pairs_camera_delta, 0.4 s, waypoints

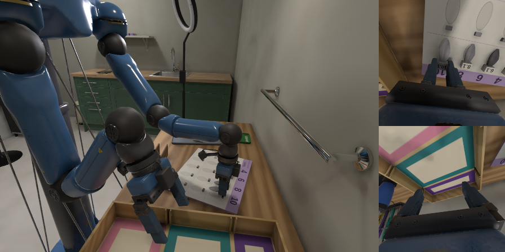R -38 200 422, 40 90 19, 40 -35 85, 94. L 126 233 706, -2 92 39, 42 -35 84, 25. Base. Camera 540, 2 -92 -39

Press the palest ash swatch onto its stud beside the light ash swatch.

R: position x=+0 y=+1 z=+1 | L: position x=+2 y=+22 z=+9 grip=-13 | base forward=+0 left=+0 turn_left=+0.0
